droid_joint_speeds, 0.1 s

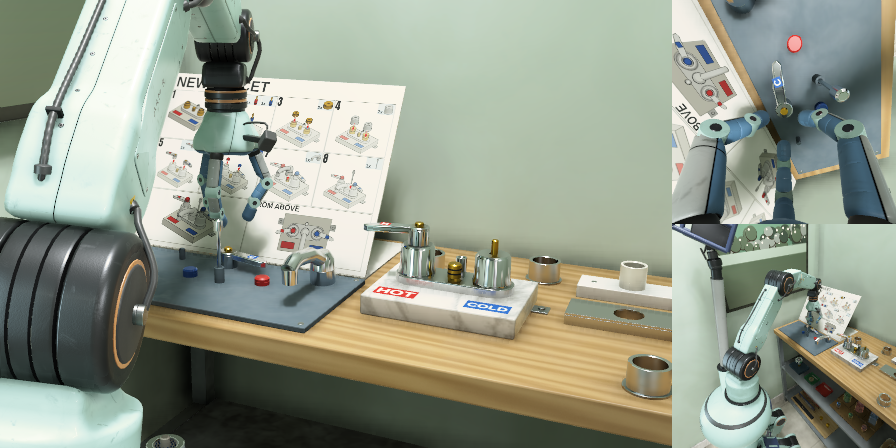R joints -29 31 72 -6 69 -107, 495 274 82, -1 -1 -100, -74 68 0, 39, tips 0 -27 147, 24 13 147, -24 13 147. Torso joints 190. Base. Camera -411 -476 387, 82 51 -26, 53 -85 1

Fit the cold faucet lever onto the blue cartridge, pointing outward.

[0.00, 0.03, 0.00, 0.03, -0.02, -0.03, 0.73, 0.000, 0.000, 0.000, 0.000, 0.000, 0.000, 0.000, 0.000, 0.000, 0.000, 0.000, 0.000, 0.00]
